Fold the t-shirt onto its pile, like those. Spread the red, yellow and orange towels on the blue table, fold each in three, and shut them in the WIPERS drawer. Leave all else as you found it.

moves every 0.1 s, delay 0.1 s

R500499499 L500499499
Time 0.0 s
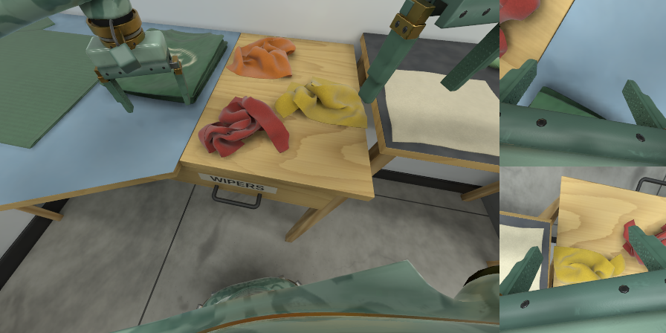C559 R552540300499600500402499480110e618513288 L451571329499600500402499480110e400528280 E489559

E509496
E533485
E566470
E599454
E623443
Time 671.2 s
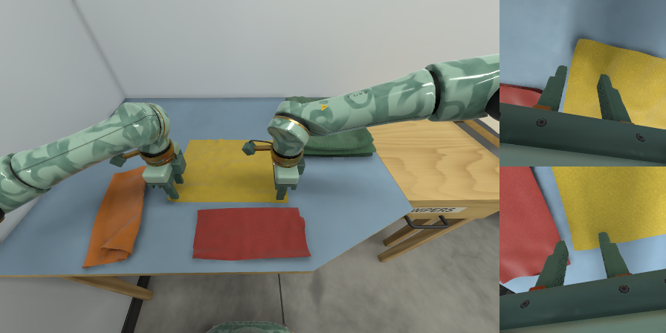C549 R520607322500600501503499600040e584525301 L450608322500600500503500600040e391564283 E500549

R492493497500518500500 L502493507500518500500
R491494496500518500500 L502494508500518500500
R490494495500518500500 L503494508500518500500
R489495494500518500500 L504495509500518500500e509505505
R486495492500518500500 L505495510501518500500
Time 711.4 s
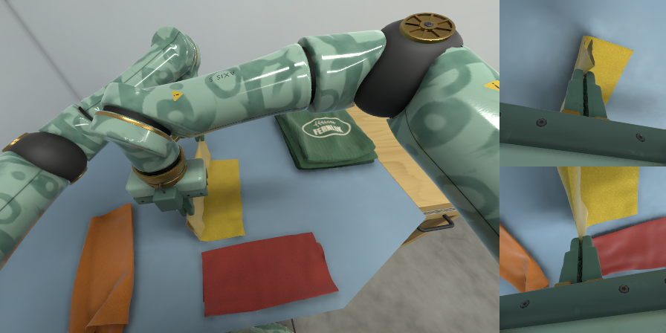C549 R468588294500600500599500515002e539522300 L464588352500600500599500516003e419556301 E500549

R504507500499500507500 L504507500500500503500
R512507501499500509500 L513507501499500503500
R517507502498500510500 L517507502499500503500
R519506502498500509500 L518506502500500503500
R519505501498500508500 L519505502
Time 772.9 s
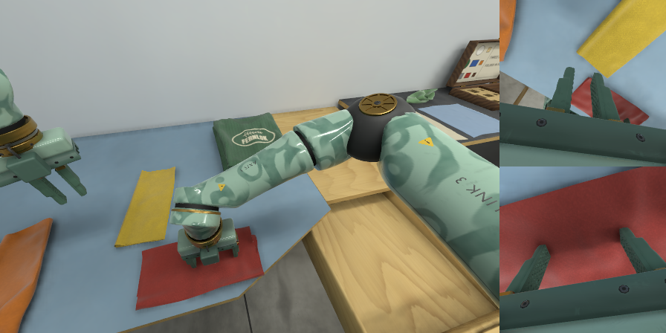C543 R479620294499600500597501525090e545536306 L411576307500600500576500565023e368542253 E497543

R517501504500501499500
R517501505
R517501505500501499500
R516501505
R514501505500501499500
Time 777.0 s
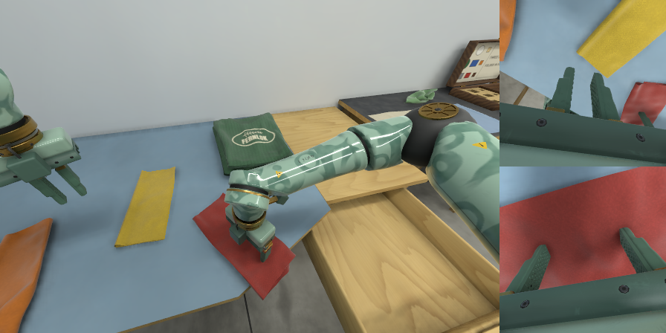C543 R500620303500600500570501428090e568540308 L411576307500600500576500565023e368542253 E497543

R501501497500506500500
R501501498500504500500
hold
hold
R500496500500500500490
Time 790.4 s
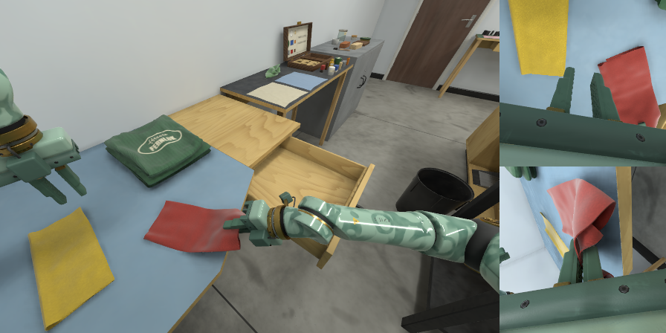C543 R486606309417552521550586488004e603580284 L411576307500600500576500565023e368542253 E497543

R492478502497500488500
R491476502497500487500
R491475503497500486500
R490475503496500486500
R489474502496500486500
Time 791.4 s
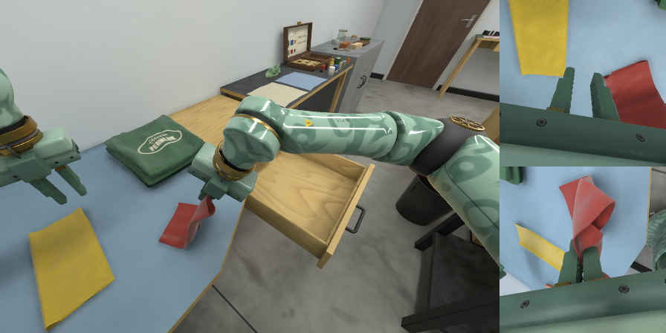C543 R475581312451587512584550479004e575545307 L411576307500600500576500565023e368542253 E497543

R491474503497501487500
R492474503497501486500
R494473503497502486500
R495473503497503487500
R496473503496504488500
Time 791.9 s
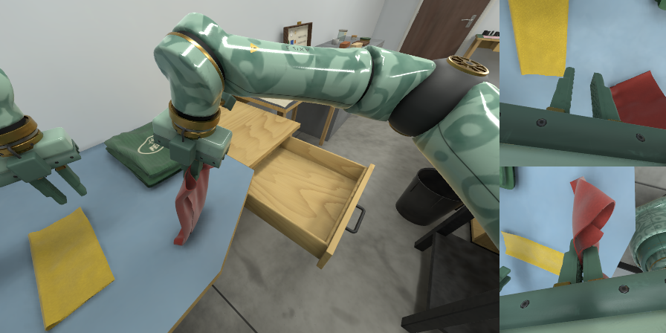C543 R470567313475597507593526475004e558526307 L411576307500600500576500565023e369542253 E497543

R496473503496504487500
R497475502497503488500
R497477501498503490500
R498481501498502492500
R499487501498502494500
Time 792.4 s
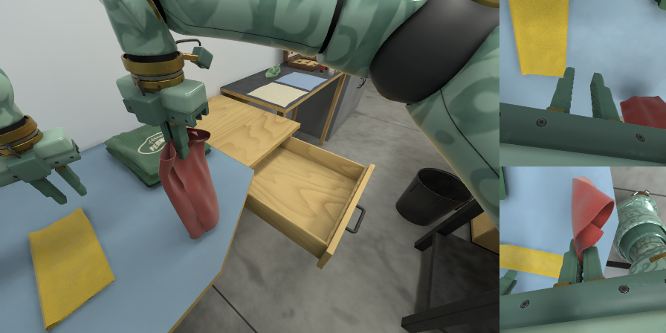C543 R468554315496600501595504469004e542511299 L411576307500600500576500565023e369542253 E497543

R500493500
R500497500500500499500
hold
hold
hold
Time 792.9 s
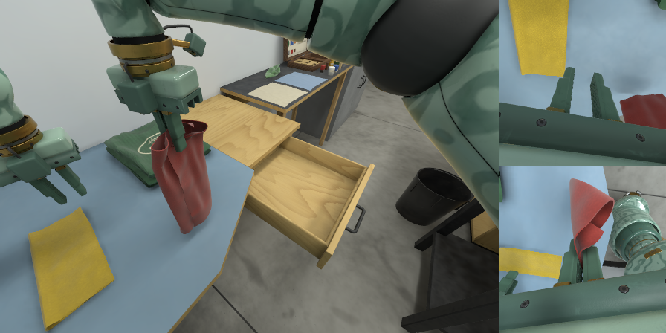C543 R468551315500600500595500468004e537507296 L411576307500600500576500565023e368542253 E497543

R501500499
hold
hold
hold
hold
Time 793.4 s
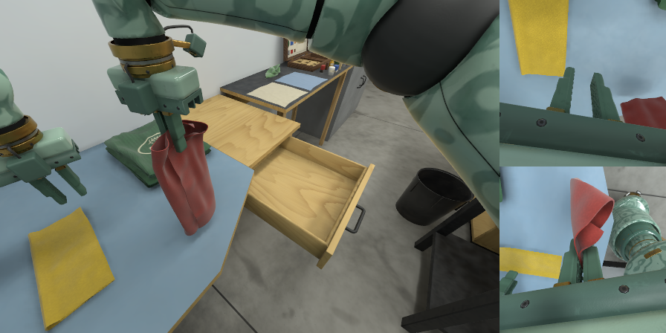C543 R468551315500600500595500468004e538507296 L411576307500600500576500565023e368542253 E497543

hold
hold
hold
hold
hold
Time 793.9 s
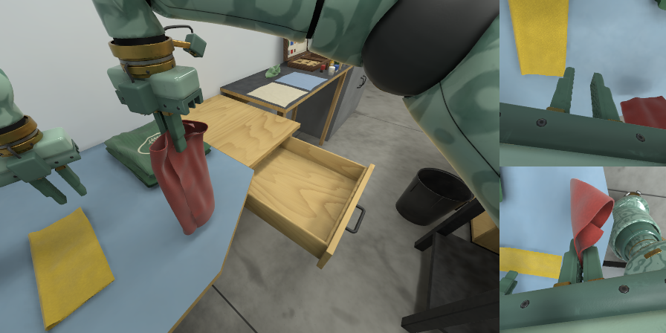C543 R468551315500600500595500468004e538508296 L411576307500600500576500565023e368542253 E497543

hold
hold
B500500499
B502499499
B505498498
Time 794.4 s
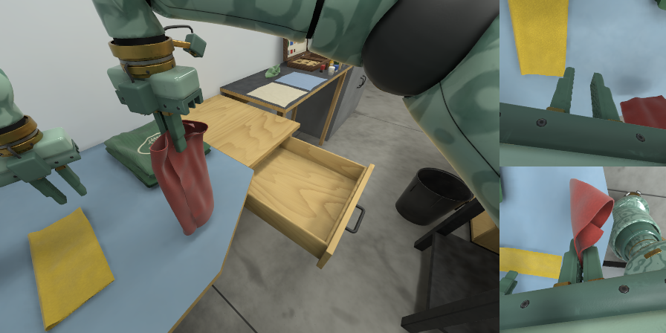C543 R468551315500600500595500468004e538508296 L411576307500600500576500565023e368542253 E497543

B508498498
B510497497
B512496497
B514495496
B517494495
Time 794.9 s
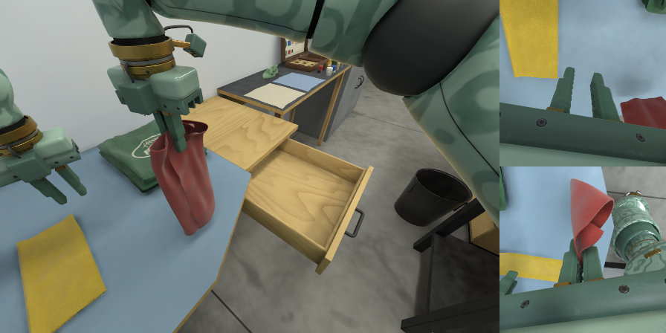C543 R468551315500600500595500468004e537508296 L411576307500600500576500565023e368542252 E497543

B519493495
B520493495
B522492494
B524491493
B524491493
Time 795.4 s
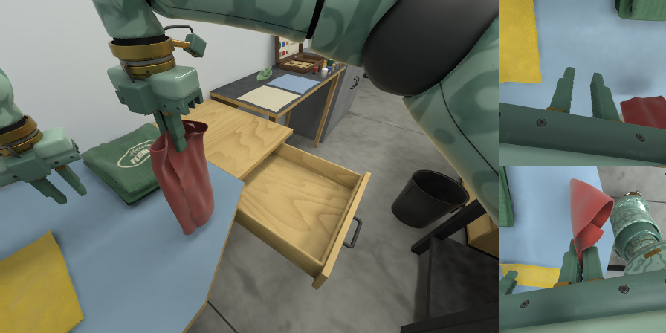C543 R468551315500600500595500468004e537508295 L411576307500600500576500565023e368542252 E497543

B525492493
B526491493
B526491493
B525491493
B525491493
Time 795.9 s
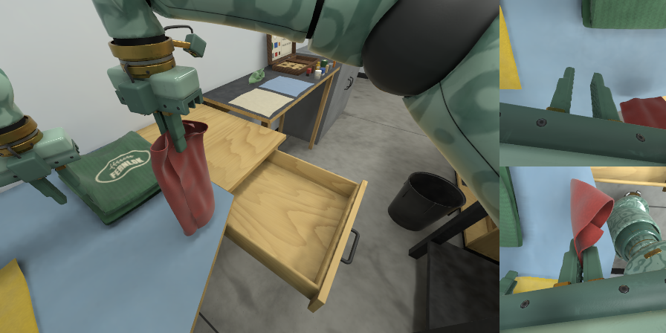C543 R468551315500600500595500468004e537507295 L411576307500600500576500565023e368542251 E497543

B525491493
B524491493
B523492494
B522492494
B521493494
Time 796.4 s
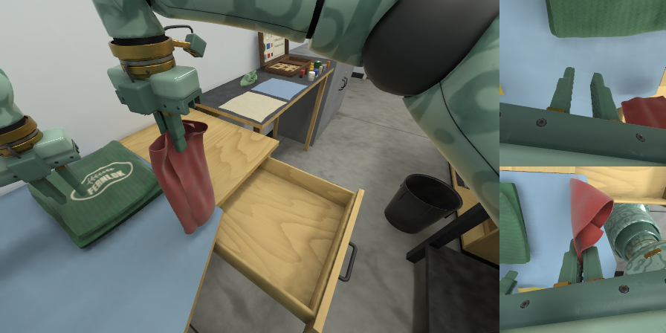C543 R468551315500600500595500468004e537507295 L411576306500600500576500565023e368542251 E497543

B519494495
B516494496
B514495496
B512496496
B510496497
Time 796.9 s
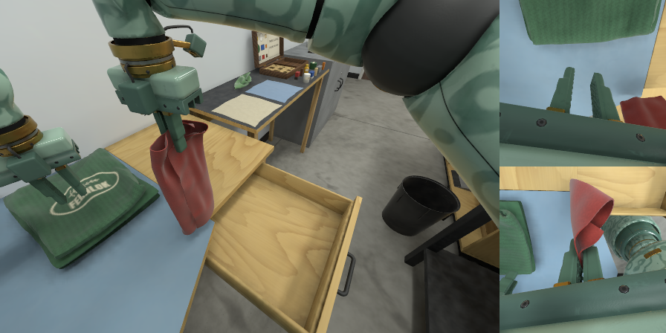C543 R468551315500600500595500468004e537508296 L411576307500600500576500565023e368542252 E497543

B508497498
B505498499
hold
hold
hold
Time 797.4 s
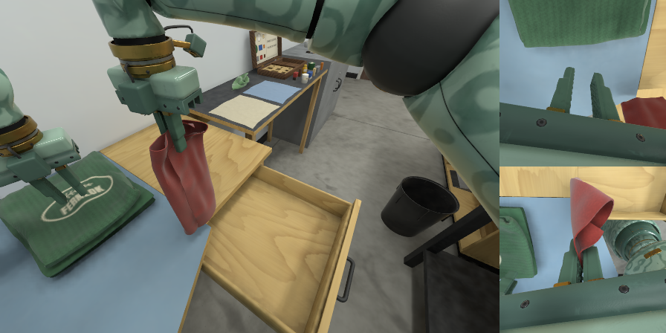C543 R468551315500600500595500468004e538507296 L411576307500600500576500565023e368542253 E497543

hold
hold
hold
hold
hold
hold
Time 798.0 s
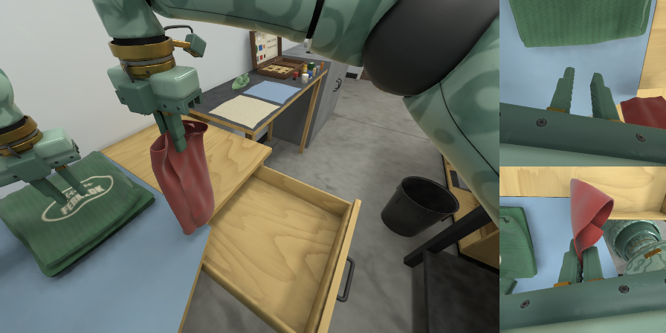C543 R468551315500600500595500468004e538507296 L411576307500600500576500565023e368542253 E497543

hold
R504499502500501500500
R508499505500502500500
R513500509500503500500
R516500512500503500500
R519500514500504500500
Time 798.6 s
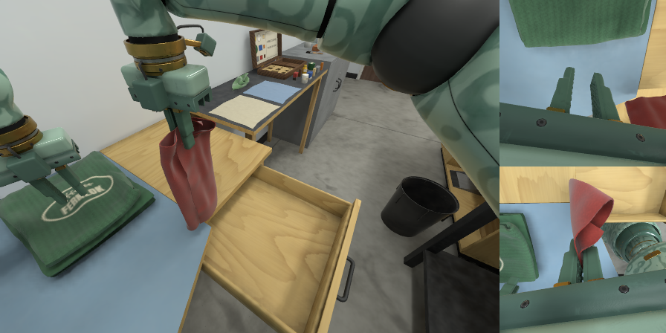C543 R472551318500600500594500465004e540508297 L411576307500600500576500565023e368542253 E497543

R520500516501504500500
R521499517501505500500
R521499517500505500500
R520500517500505501500
R519500517501504501500
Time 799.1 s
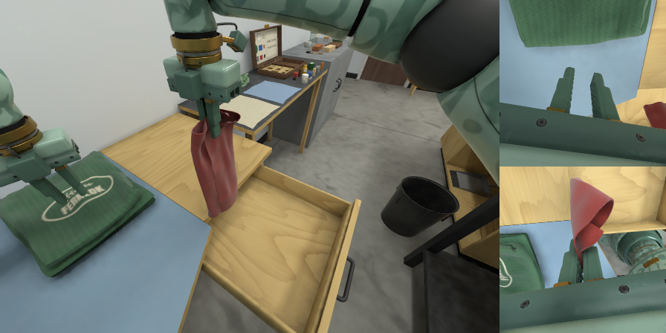C543 R483552327499600500590501457004e549508299 L411576307500600500576500565023e368542253 E497543

R519500517501504500500
R519500518501505500500
R518500519500505500500
R517500519500505500500
R516501519501505500500
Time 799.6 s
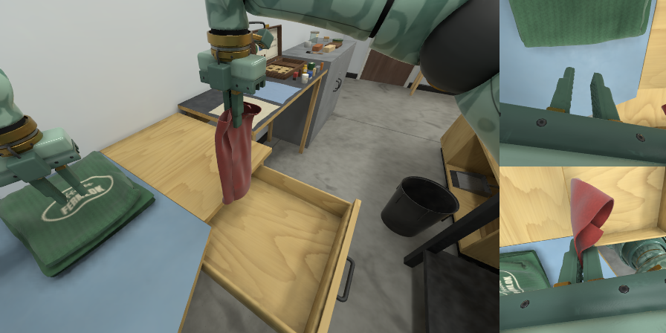C543 R493552337498600501587502450004e555509301 L411576307500600500576500565023e368542253 E497543

R515501520501504501500
R516501522501503501500
R516501523501501501500
R517502525502500501500
R518503527502500501500
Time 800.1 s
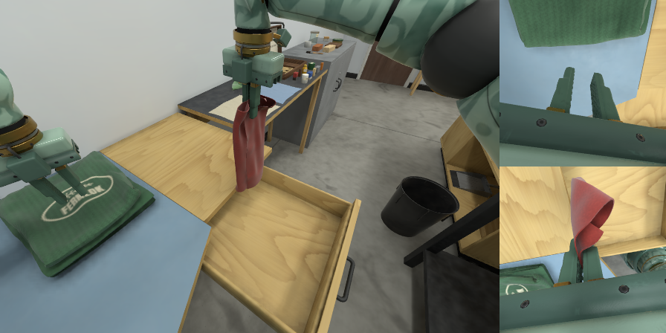C543 R501553350496600502584505446004e558511302 L411576307500600500576500565023e368542253 E497543

R519504527501501501500
R517504525501501502500
R515505523502500502500
R514506520
R510508514502500501500
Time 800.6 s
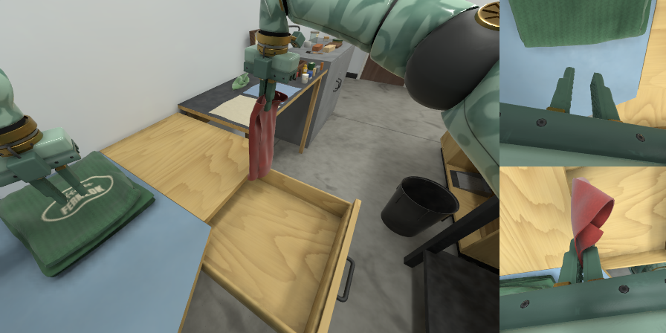C543 R510556364493600504584508446004e556514303 L411576307500600500576500565023e368542253 E497543

R506508509
R503510505501500501500
R500514502501500502500
R499518500
R499521500
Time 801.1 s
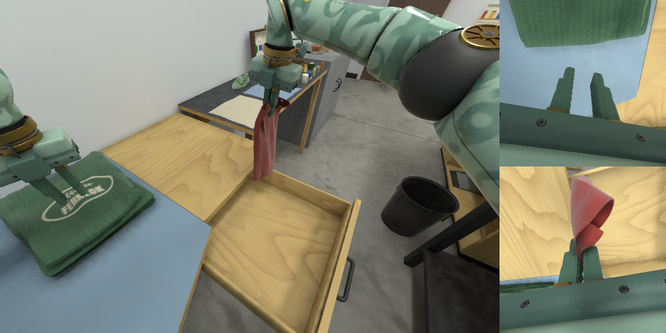C543 R512562367491599507583511446004e557518305 L411576307500600500576500565023e368542253 E497543

R498526501501500501500
R497528501
R497528501501500501500
R498526501
R499520501500500501500
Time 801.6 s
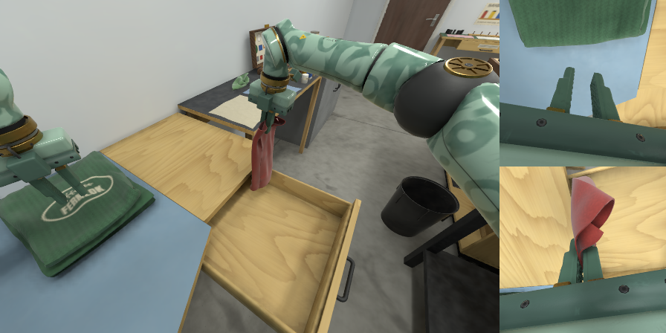C543 R511577368489599508583513446004e561526307 L411576307500600500576500565023e368542253 E497543

R499514500
R499508500
hold
hold
hold
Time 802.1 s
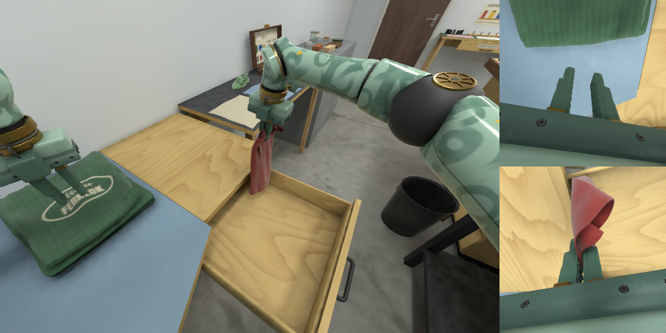C543 R510582369489599507583513446004e561530307 L411576307500600500576500565023e368542253 E497543

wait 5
R501499500
hold
hold
R500499499
hold
hold
hold
R499502501
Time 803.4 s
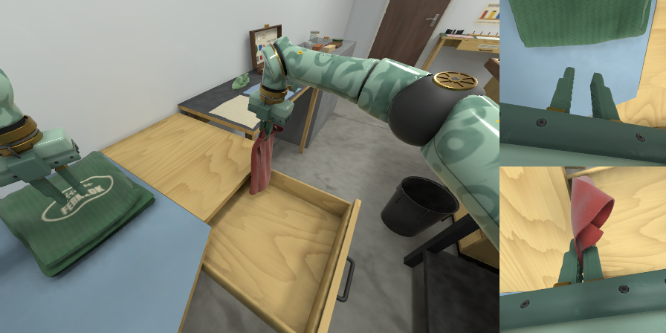C543 R511582369489599507583513446004e561530307 L411576307500600500576500565023e368542253 E497543

R497505502501500501500
R495509502
R496512502501501501500
R497514502501501502500
R499514501
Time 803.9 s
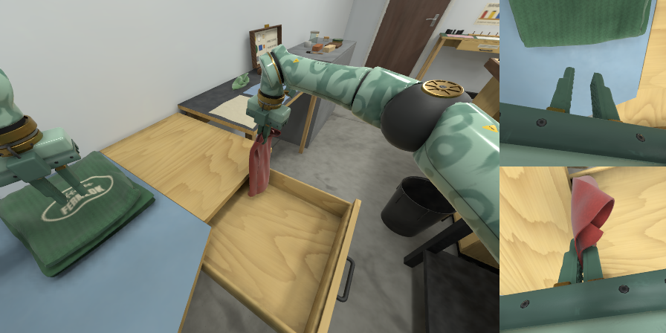C543 R509587370488599508583515446004e560533308 L411576307500600500576500565023e368542253 E497543

R503515497502500502500
R506514495503500503500
R509513493502500504500
R510512493502500504500
R511511492502500503500
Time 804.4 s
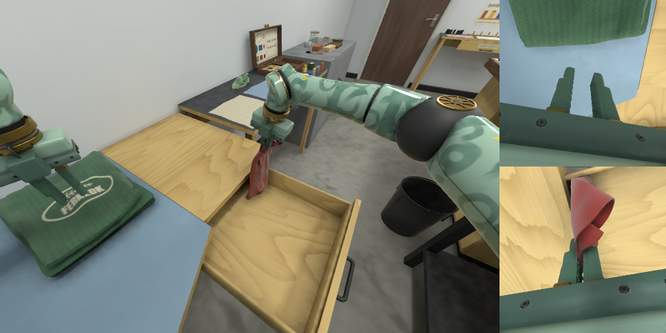C543 R511595368483598512582521446004e568537308 L411576307500600500576500565023e368542253 E497543

R512510491501500503500
R513509491501500503500
R512510491502500503500
R512510492502500503500
R512510492501500503500
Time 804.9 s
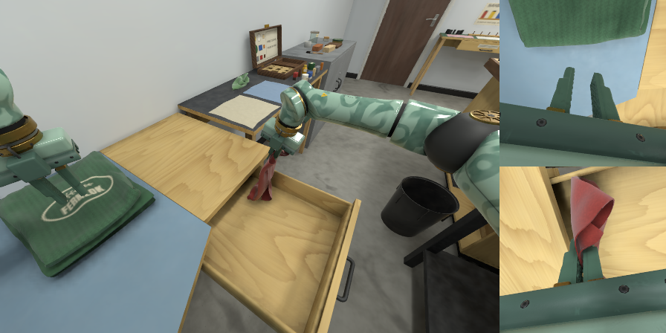C543 R518600364478596516580527447004e581542306 L411576307500600500576500565023e368542253 E497543

R511510492
R511510492501500502500
R511511492501500502500
R511511492501500503500
R511509492501500502500
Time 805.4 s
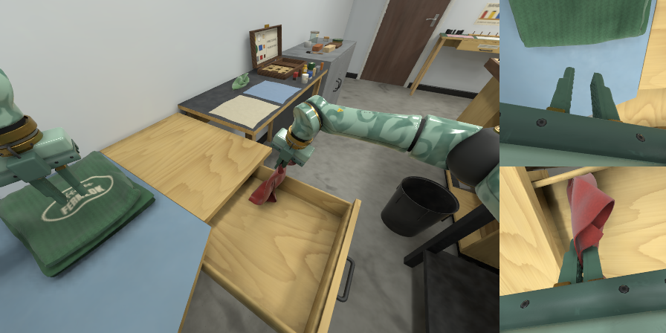C543 R524606360474595517579531448004e591546302 L411576307500600500576500565023e368542253 E497543

R510508493501500502500
R507507495
R505505496501500501500
hold
hold
